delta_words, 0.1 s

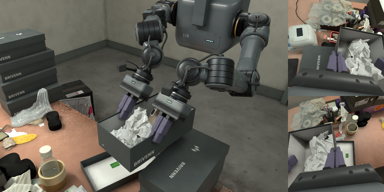R -61 446 626, -46 78 -43, -69 0 73, 6. L 42 447 519, -45 78 -43, -69 0 72, 6. Base. Camera 729, 1 51 86, 100 -2 0

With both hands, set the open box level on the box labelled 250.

R up 1 near 1 close 2 L up 1 near 1 tipaway 0 close 2 B500505507
